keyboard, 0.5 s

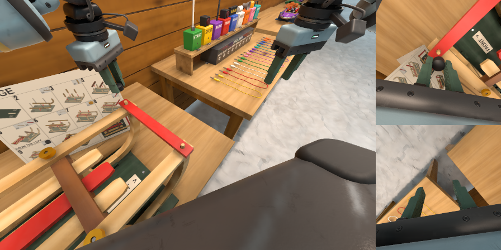R 260 202 334, 0 100 0, -94 0 -34, 54. L -204 218 315, -1 100 0, -17 0 -99, 23. Base. Head -20 52. Camera 514, 0 79 62, 100 0 0

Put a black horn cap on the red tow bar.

L> a2 f27 s1 l1 x23
